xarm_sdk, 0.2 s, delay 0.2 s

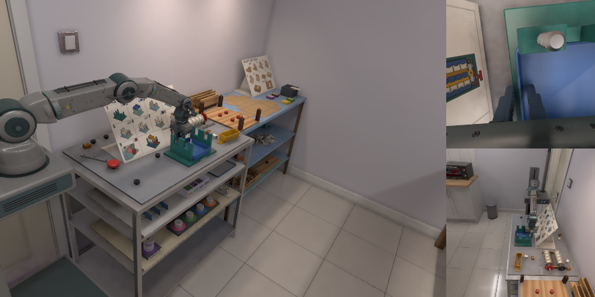R 763 -81 42, 0 0 -100, 0 -100 0, 18. Base. Camera -297 -1006 804, 74 46 -48, 58 -81 12
arm.set_servo_cartesian([763.0, -81.4, 42.1, -180.0, -0.1, -0.1])
arm.set_gripper_position(142)
base.move(0.0, 0.0, 0.0)

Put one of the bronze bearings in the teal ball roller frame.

arm.set_servo_cartesian([759.6, -78.7, 72.4, -180.0, -0.1, 0.9])
